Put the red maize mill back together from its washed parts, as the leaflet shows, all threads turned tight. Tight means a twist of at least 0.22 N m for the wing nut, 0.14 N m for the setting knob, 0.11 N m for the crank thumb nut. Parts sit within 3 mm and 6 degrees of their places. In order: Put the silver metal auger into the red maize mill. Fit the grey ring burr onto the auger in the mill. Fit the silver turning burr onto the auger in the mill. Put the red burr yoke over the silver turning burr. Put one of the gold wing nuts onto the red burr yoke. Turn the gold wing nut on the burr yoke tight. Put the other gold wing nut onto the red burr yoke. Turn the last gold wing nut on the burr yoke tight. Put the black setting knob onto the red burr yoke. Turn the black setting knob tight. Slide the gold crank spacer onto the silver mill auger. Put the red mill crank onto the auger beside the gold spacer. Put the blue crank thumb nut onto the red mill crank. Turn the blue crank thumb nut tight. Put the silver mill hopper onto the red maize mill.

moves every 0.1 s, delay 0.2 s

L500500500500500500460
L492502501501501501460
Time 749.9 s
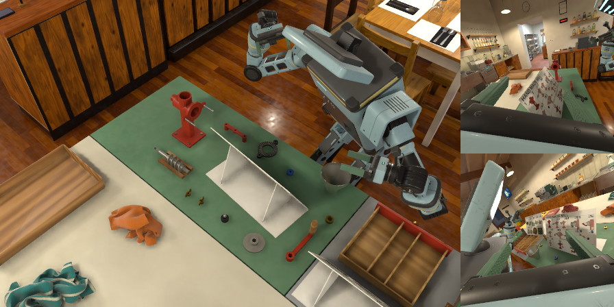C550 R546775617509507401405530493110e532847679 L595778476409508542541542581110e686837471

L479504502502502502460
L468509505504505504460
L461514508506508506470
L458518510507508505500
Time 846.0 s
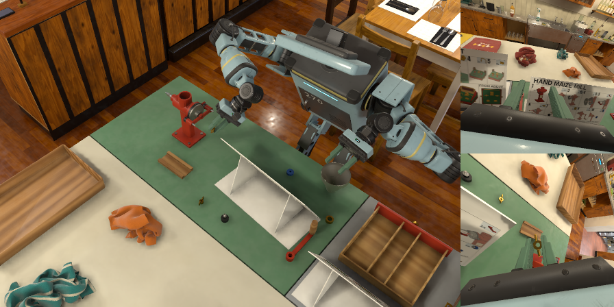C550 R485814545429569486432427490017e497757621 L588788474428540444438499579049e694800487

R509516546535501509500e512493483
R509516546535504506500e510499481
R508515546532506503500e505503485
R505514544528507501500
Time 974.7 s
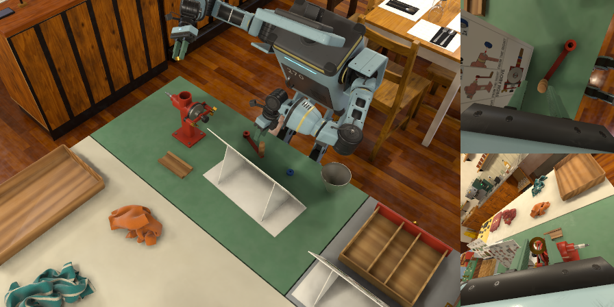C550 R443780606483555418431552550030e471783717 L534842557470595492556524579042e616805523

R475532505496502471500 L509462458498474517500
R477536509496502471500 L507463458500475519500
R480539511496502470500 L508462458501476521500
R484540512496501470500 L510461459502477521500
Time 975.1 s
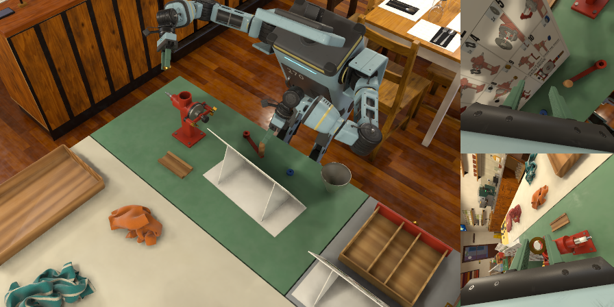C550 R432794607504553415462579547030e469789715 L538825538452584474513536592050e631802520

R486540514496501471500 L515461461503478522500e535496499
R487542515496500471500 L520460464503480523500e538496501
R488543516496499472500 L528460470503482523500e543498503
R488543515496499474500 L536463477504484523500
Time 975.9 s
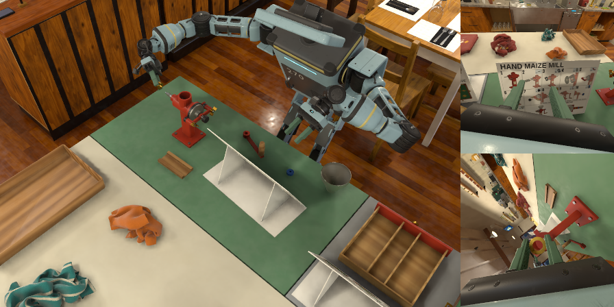C550 R421829619537526411531587538030e467806707 L562792514430548447444509582050e668800524

R509503492500500499500 L519488499501497506500
L507496499
R501501499
R500501500 L499500499500500500500
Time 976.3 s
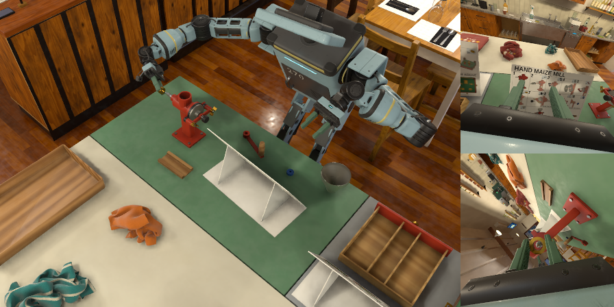C550 R424832617538523410534586537030e467807707 L572787513428541444439500579050e678799528

L500500500
R501499499
R503499498
R504499497
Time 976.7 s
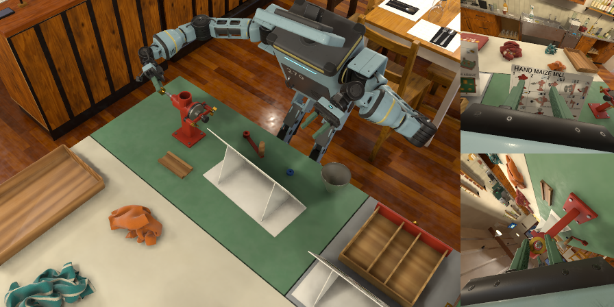C550 R424832617538523411534586537030e467807707 L571787513428541444439500579050e678799528

R505499497
R505499497501501500500
R505499497
R504499496500500500500
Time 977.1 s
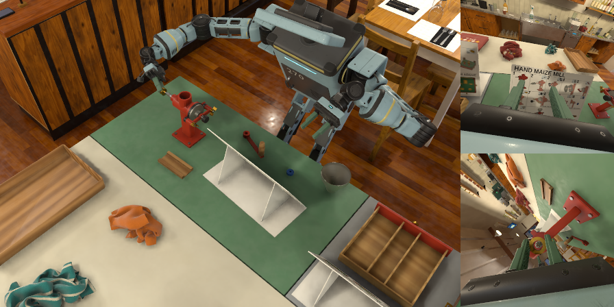C550 R426832616538524410534586537030e467807709 L571787513428541444439500579050e678799528

R504500496
R504500496
R504500497
R504500497
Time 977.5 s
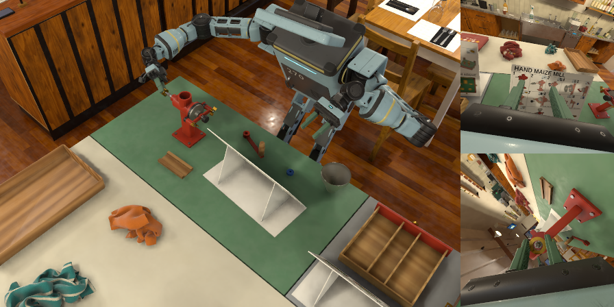C550 R428832614538524410534586537030e467807709 L571787513428541444439500579050e678799528

R503500497
hold
hold
hold
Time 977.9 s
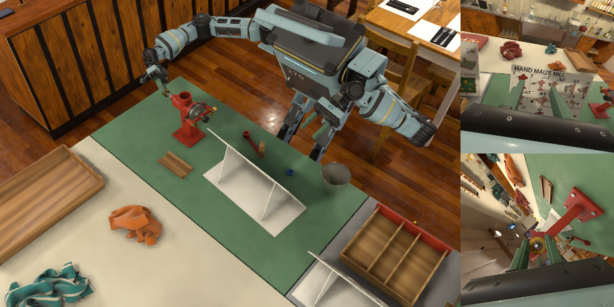C550 R429832613538524410534586537030e467807710 L571787513428541444439500579050e678799528

R507500495
R513500489
R515500487
R514501487
R510501491
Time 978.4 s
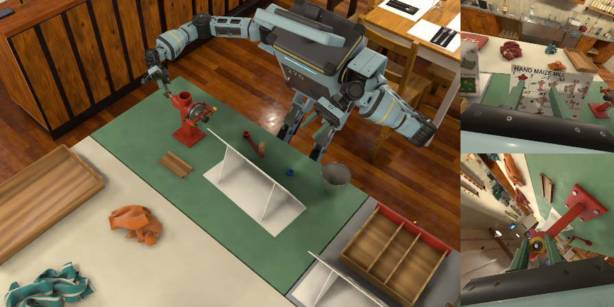C550 R432832610537524410535586537030e468807711 L571787513428541444439500579050e678799528

R508501494
hold
hold
hold
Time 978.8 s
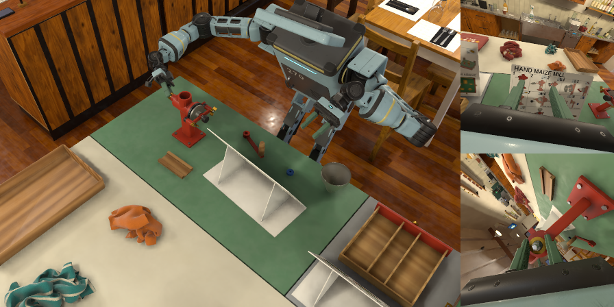C550 R436831606537523410535586537030e468807711 L571787513428541444439500579050e678799528

R501502499
R502502498
R504503497
R505503496e500496500
R506503496501499500500
R500500499500500500500
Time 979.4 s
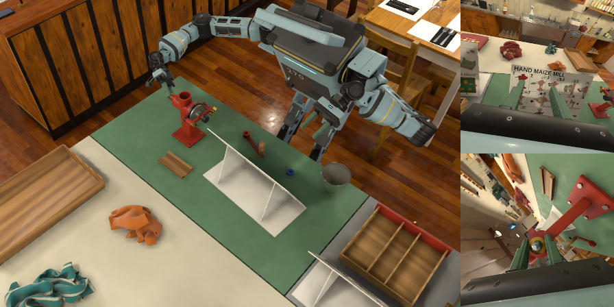C550 R436831606537523410535586537030e468806711 L571787513428541444439500579050e678799528

R501501500500499500500
hold
R501501499
hold
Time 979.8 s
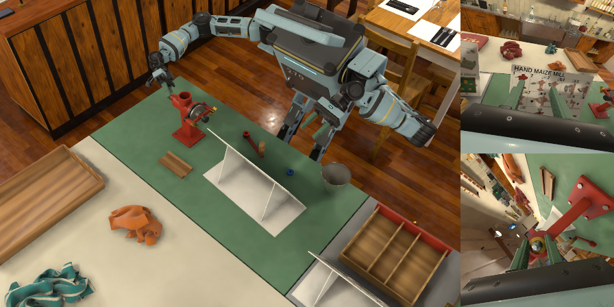C550 R436831606537524410534586537030e468806711 L571787513428541444439500579050e678799528

hold
R500500500
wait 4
R500500500500500500520
hold
hold
hold
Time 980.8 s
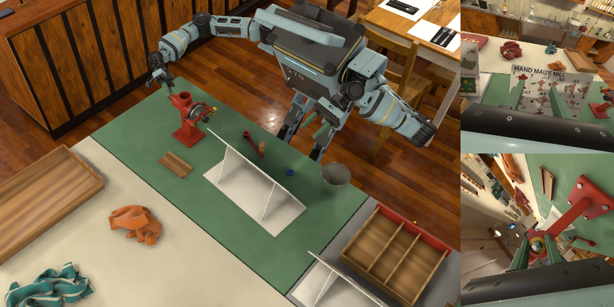C550 R436831606537524410534586537041e468806711 L571787513428541444439500579050e678799528

R496500505
R486500516
R481499523500498504500
R486498524498493513500
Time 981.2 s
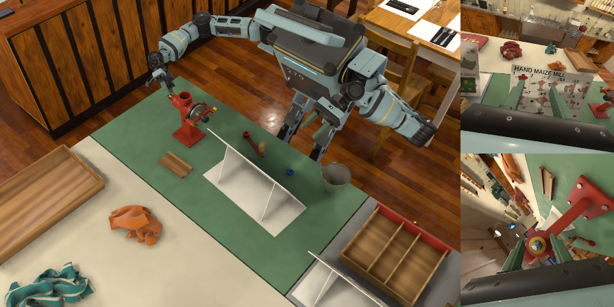C550 R435831608537524410534586537050e468806711 L571787513428541444439500579050e678799528

R498495519496489521500
R513493511496487525500
R526491505495486527500
R535491501494485529500
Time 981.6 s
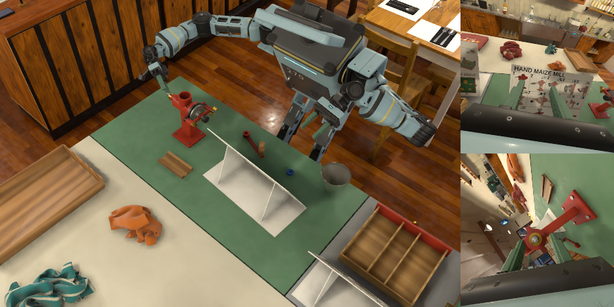C550 R431830617542530414509593536050e468804713 L571787513428541444439500579050e678799528

R539491498494484529490
R542490495494483529500
R544490493494483528500
R546492492494484526500
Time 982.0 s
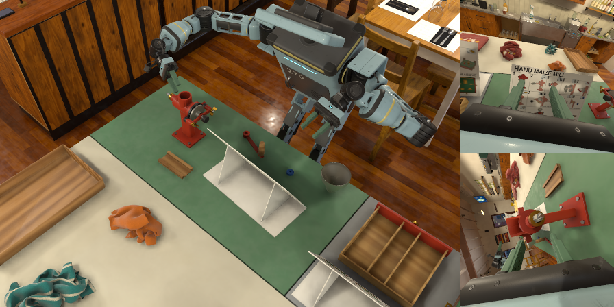C550 R447826617546542421461589525040e471802720 L571787513428541444439500579050e678799528

R548494490494484525500
R550497487495484524500e500493501
R550501484496485522500
R549505481496486521500
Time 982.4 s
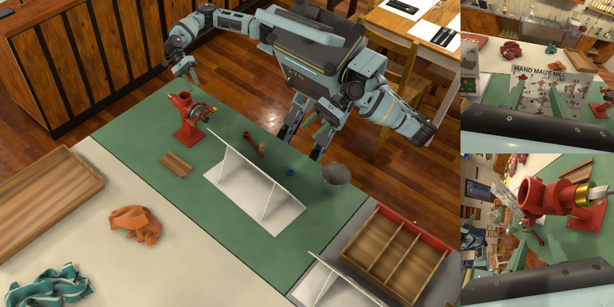C550 R468822612545554429425566503040e472799722 L571787513428541444439500579050e678799528

R548511478497486520500
R546517475497487518500
R544523474498488516500
R542526474498489515500e490499463
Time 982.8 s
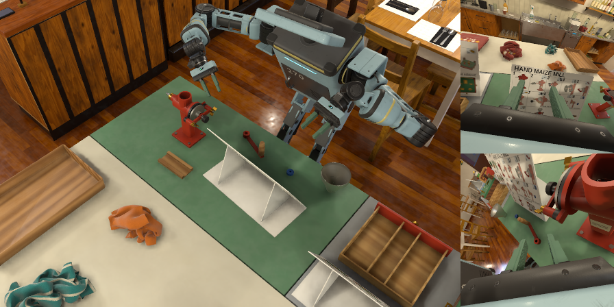C550 R489826603541564435410539482040e468799714 L571787513428541444439500579050e678799528

R541530475498490514500e492499459
R540533477499491513500
R539537479500492512500
R537540481500492510500
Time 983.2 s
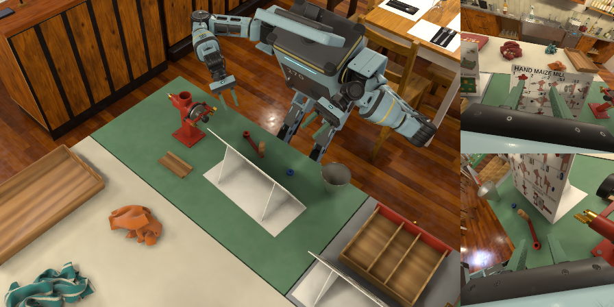C550 R508838592536571439408517465040e465799696 L571787513428541444439500579050e678798528

R532541483499493509500
R526542486499495508500e503517465
R518540491500496505500
R508534496 L500500500
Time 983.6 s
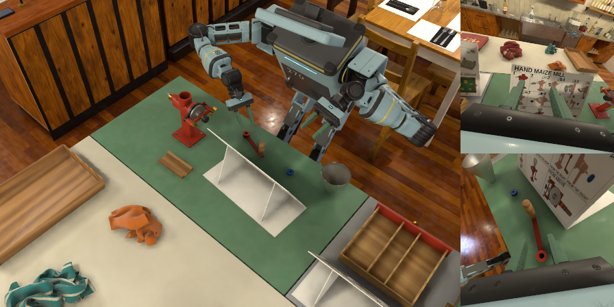C550 R524856584532576443411503455040e465806677 L571787513428541444439500579050e678799528

R501524500500500501500
R499512501
hold
hold
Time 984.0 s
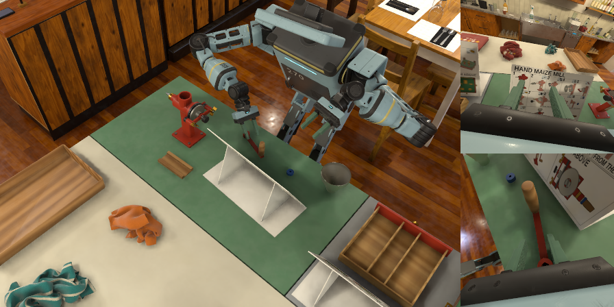C550 R527869582530577444412500453040e466812674 L571787513428541444439500579050e678799528

R497500501499501500500
R494501501
R496506501
R498511501
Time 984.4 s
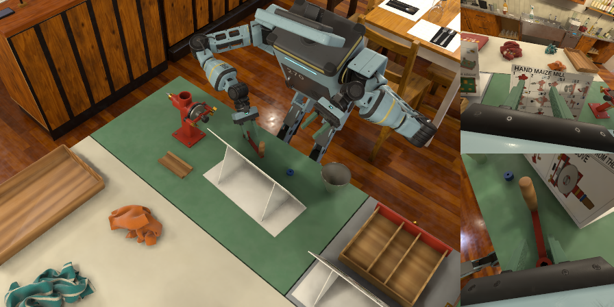C550 R526869582530577443412500453040e466813676 L571787513428541444439500579050e678799528

R500513500
R500513500
R500508500
hold
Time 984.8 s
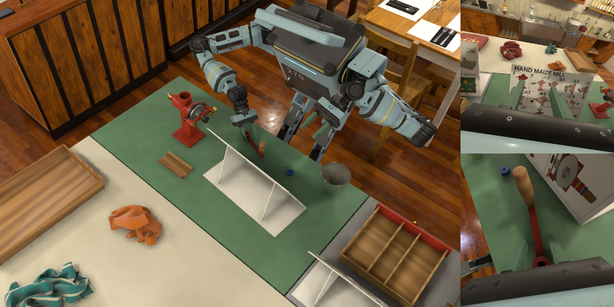C550 R526875583530577443412500453040e467816676 L571787513428541444439500579050e678799528

R500500500
R500500500500500500460e499497500
Re499497500
hold
hold
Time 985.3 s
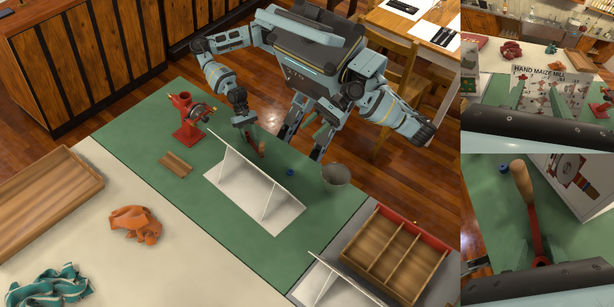C550 R525875583530577443412500453032e467816676 L571787513428541444439500579050e678799528

hold
hold
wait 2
R500485500
R501469503501500499500
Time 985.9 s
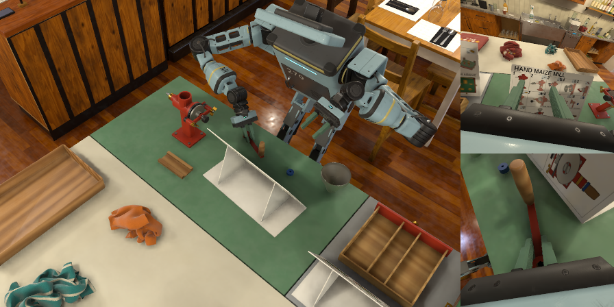C550 R525875583530577443412500453017e467816676 L571787513428541444439500579050e678799528

R502462514505499495500e495473509
R504463527509498492500e495471517
R506465539513498489500e496475526
R506468548516499488500
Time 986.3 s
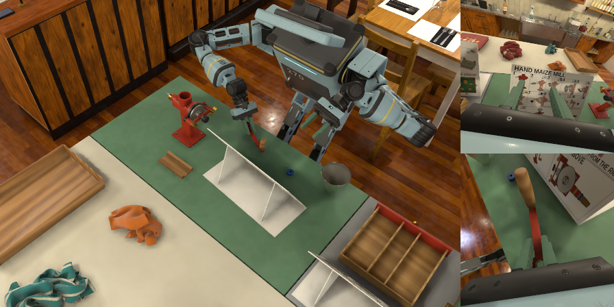C550 R526861589535579450412509453018e465806680 L571787513428541444439500579050e678799528

R504472552518502488500
R500475552520504489500
R490479547520507490500
R478482540519509491500
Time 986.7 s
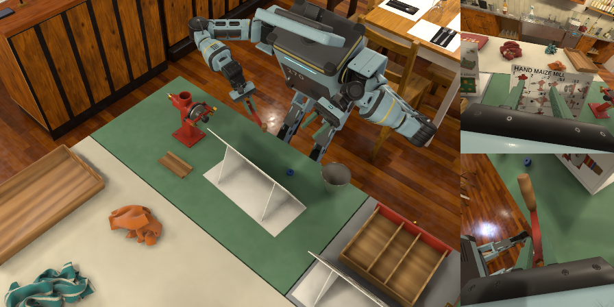C550 R527848610548583471415535461018e464798694 L571787513428541444439500579050e678799528

R466486531520512492500
R457490523521516493500e505493521
R451494514521519493500
R449497508520522493500
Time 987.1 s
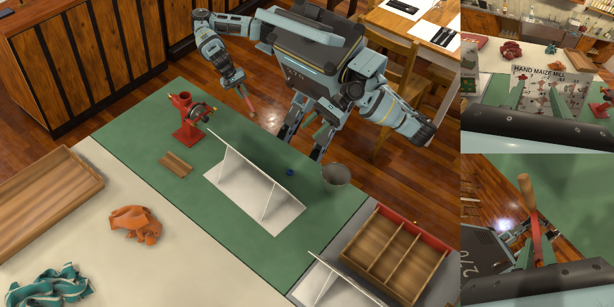C550 R514842625554583487416553490017e466796707 L571787513428541444439500579050e678799528

R450499504519524494500
R451499502518526494500
R452499500517528494500
R453498500516530494500
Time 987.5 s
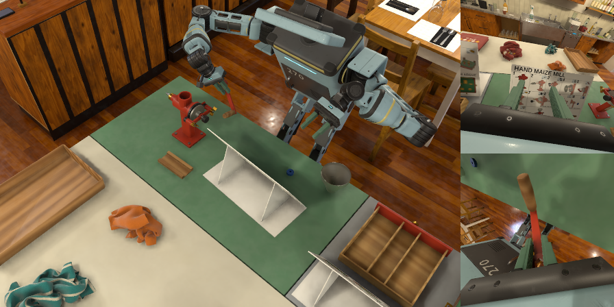C550 R492841627559581491426558535017e467795709 L571787513428541444439500579050e678799528

R454498500515531493500
R455497500514531492500e500497500
R456497499513531492500e500496499
R457495498511532491500
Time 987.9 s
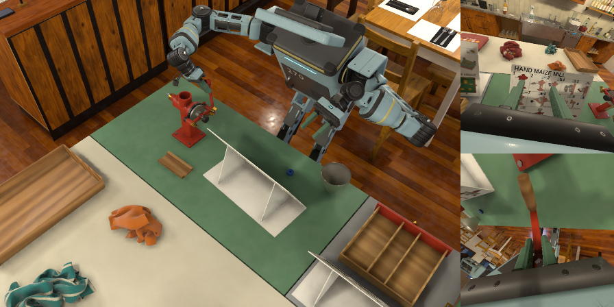C550 R472840627561577483458550576017e467795708 L571787513428541444439500579050e678799528

R458494499510532490500
R457494499510531489500
R456493498509531488500
R456493498508531488500
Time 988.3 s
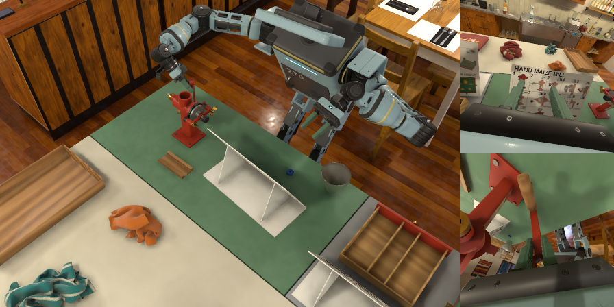C550 R453838627560572466507538592017e467795707 L571787513428541444439500579050e678799528

R457492499506529488500
R458492499505526488500
R463494499504522489500
R471495498502517492500
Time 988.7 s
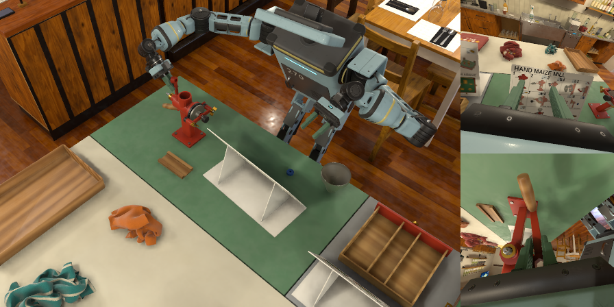C550 R434835626554566447552522582017e465795702 L571787513428541444439500579050e678799528

R484497499501509496500
R496498500500503499500
hold
hold
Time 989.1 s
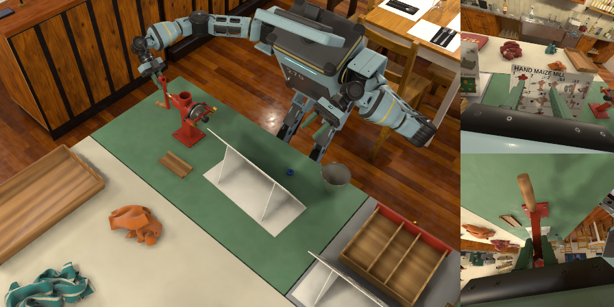C550 R426834626550563440567516573017e465796698 L571787513428541444439500579050e678799528

B501500500
B510499500
B524498500
B537498500
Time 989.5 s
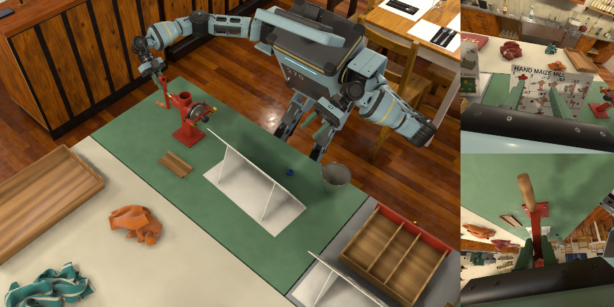C550 R425833626550563440567517573017e464796697 L571787513428540444439500579050e677799527

B542498500
B536498499
B521498499
hold
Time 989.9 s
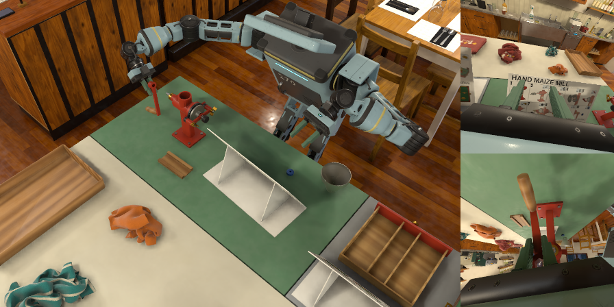C550 R412834613550563441567516573017e452796686 L557788499428541444439500579050e665799516

hold
hold
hold
R498501498
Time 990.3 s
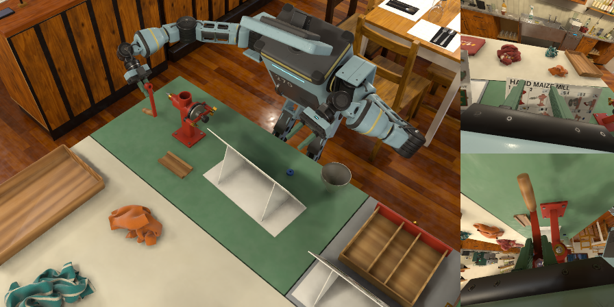C550 R412833614550563440567517573017e451796685 L558787500427540444439500579050e664799515

hold
hold
hold
hold
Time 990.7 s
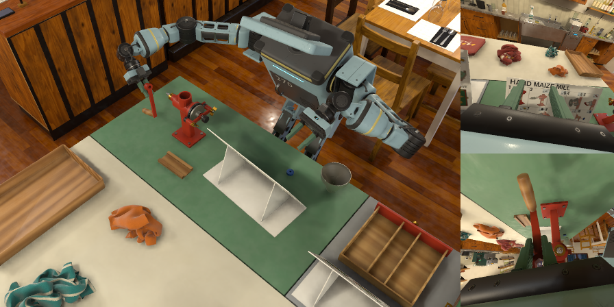C550 R412834613550563440567516573017e451796685 L557787500428541444439500579050e664799515

R505499495
R510498491
R512498490
R512499490
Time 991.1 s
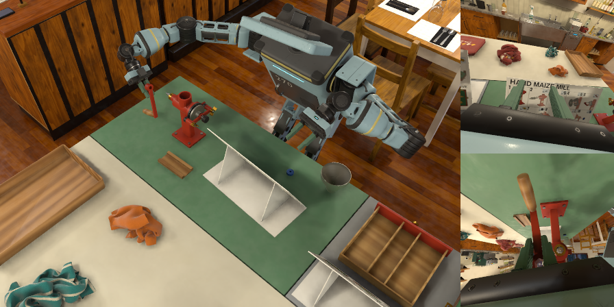C550 R414834611550563440567516573017e451796686 L557787500428541444439500579050e664799515

R507499494
R502499498
hold
hold
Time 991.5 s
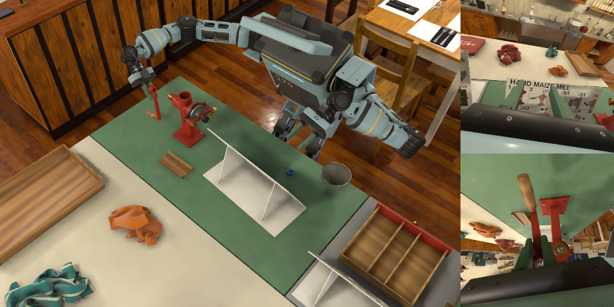C550 R417834608550563440567516573017e451796687 L557787500428541444439500579050e664799515

R492498508506502507500
R487497513511503512500
R497496504509502510500
R510499492504501505500
R510500491
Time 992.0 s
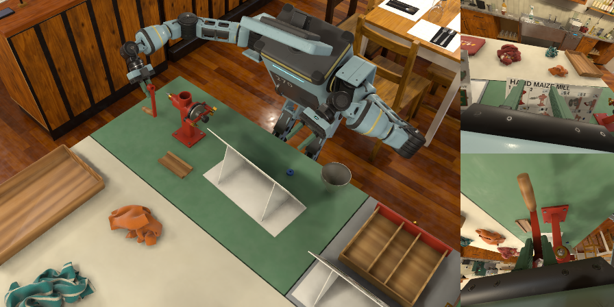C550 R414833611540575447567516573017e452792690 L557787500428541444439500579050e664799515

hold
hold
hold
R510507507501500501500
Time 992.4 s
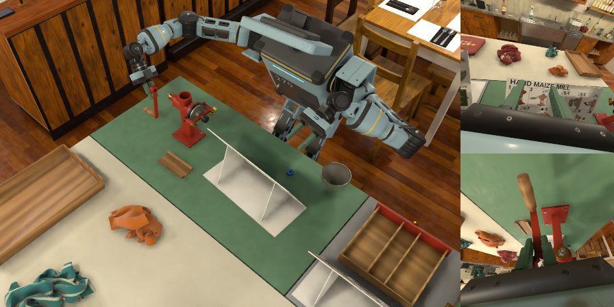C550 R417833609538576447567516573017e452792690 L557787500428541444439500579050e664799515

R520516513
R521518516501500501500
R518515513501500501500
R511508507
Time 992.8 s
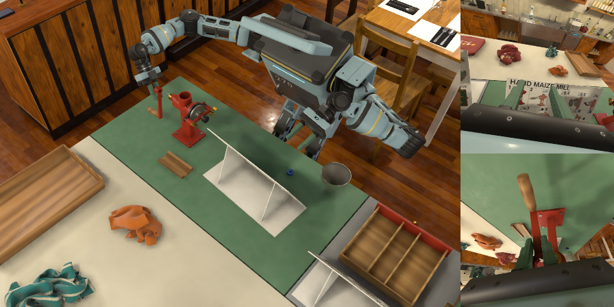C550 R423839613537577448567516573017e454794699 L557787500428541444439500579050e664799515

R504502502
hold
hold
hold
R500499500500499500500
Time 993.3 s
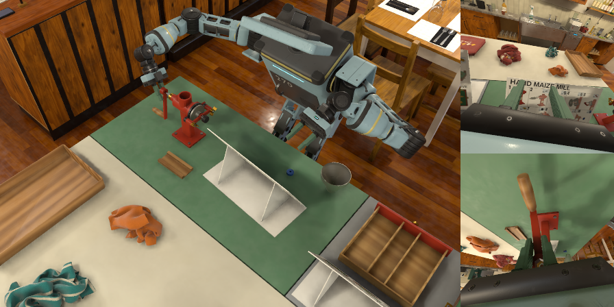C550 R426841615537578449567516573017e455795702 L557787500428541444439500579050e664799515

R500499499
R502499497
R504499497
R504499497
R504499497
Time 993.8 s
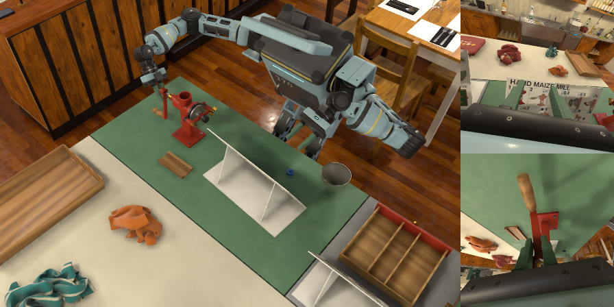C550 R427841614537578449566516573017e455795702 L557787500428541444439500579050e664799515

R504499496
R504499496
R504499496
R504499497
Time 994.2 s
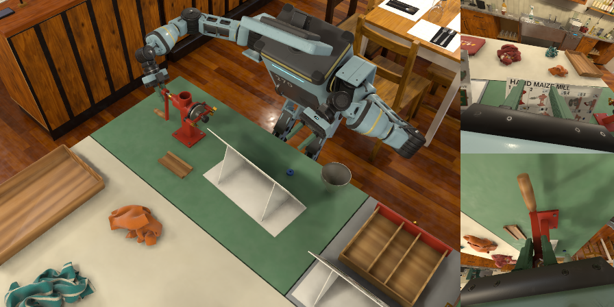C550 R429841613537578449566516573017e455795702 L557787500428541444439500579050e664799515

R504499497
R504500497
R504500496
R504499496
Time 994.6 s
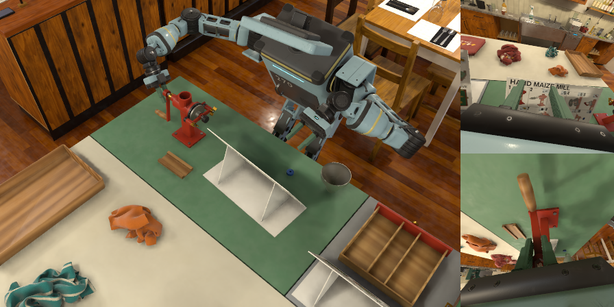C550 R430841611537578449566516573017e455795701 L557787500428541444439500579050e664799515

R504499497
R504499497
R504499497
R504499496
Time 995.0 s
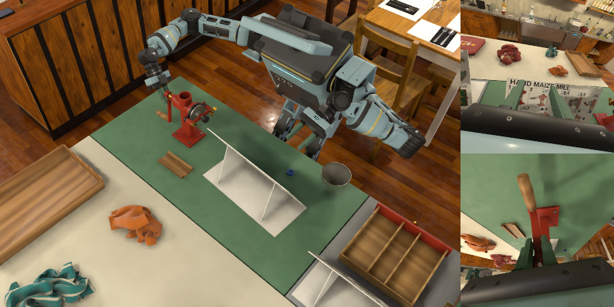C550 R432841609537578449566516573017e455795701 L557787500428541444439500579050e664799515

R504499496
R505499497e500497500
R505499496e500495500
hold
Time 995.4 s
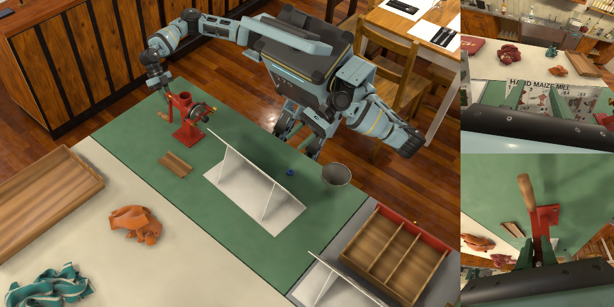C550 R433841609537578449566516573017e455794701 L557787500428541444439500579050e664799515

R501499500500500500500
hold
hold
hold
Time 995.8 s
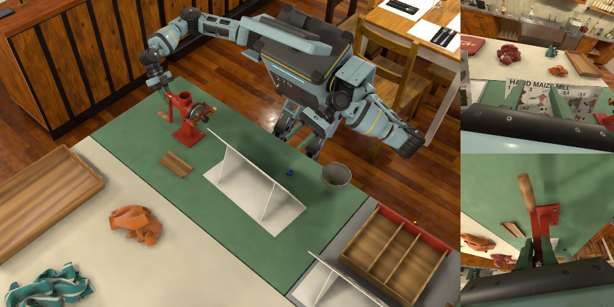C550 R433841609537578449566516573017e455794701 L557787500428541444439500579050e664799515

hold
hold
R502500499500499500520
hold
hold
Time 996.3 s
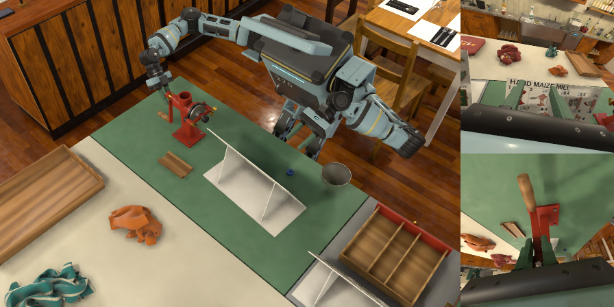C550 R433841608537578449566516573024e455794701 L557787500428541444439500579050e664799515

hold
R498501501
R489497510
R480493520
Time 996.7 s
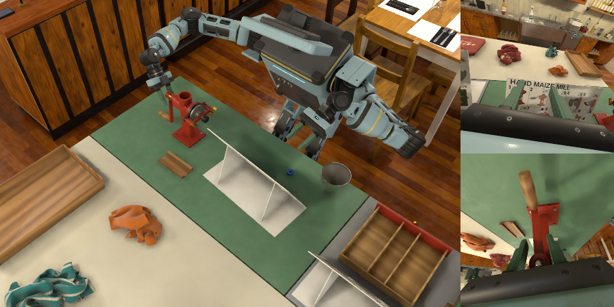C550 R433841608537578449566516573037e455794701 L557787500428541444439500579050e664799515

R480488523500499501500
R486483519500497502500
R502475509500494504500
R520468499500492505500
